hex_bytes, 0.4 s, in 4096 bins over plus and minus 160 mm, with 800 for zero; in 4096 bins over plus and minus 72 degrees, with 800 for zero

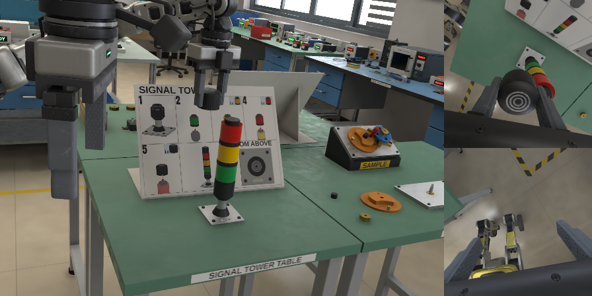R -121 178 408, 0 100 0, 5 0 -100, 110. L -1 246 960, -1 100 -1, 78 1 63, 48. Base. Camera 539, 4 35 94, 99 -11 0

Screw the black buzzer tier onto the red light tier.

8008008008008008000006D9A3C8A37F87FA6689CA800800800
